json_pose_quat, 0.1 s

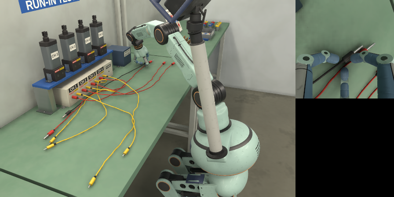R 508 -421 9, -7 -42 -90, -94 -27 21, 28, tips 0 -22 133, 19 11 133, -19 11 133. Base. Camera -189 1077 631, 36 -80 -48, -92 -40 -3
{"arm": {"position": [0.508, -0.421, 0.009], "rotation": [0.198, 0.792, -0.569, 0.096], "gripper": 0.028, "thumb": [0.000, -0.022, 0.133], "index": [0.019, 0.011, 0.133], "middle": [-0.019, 0.011, 0.133]}, "base": [0.000, 0.000, 0.000]}

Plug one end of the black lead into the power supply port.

{"arm": {"position": [0.507, -0.421, -0.004], "rotation": [0.198, 0.793, -0.569, 0.096], "gripper": 0.027, "thumb": [0.000, -0.020, 0.133], "index": [0.017, 0.009, 0.133], "middle": [-0.017, 0.010, 0.133]}}
